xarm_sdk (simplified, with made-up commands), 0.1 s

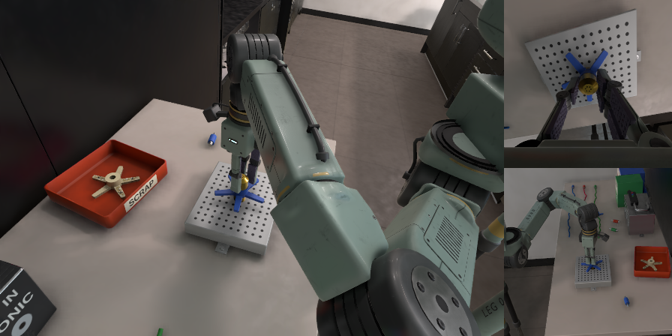R 577 -59 93, 0 0 -100, -47 -88 0, 28. Base. Camera 583 367 511, -4 -74 -67, -100 -3 9
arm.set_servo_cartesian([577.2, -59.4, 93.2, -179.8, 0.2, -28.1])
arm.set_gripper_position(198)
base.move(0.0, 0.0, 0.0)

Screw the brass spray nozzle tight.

arm.set_servo_cartesian([577.0, -59.3, 93.2, -179.8, 0.2, -28.6])
arm.set_gripper_position(355)
base.move(-0.2, 0.1, 0.0)
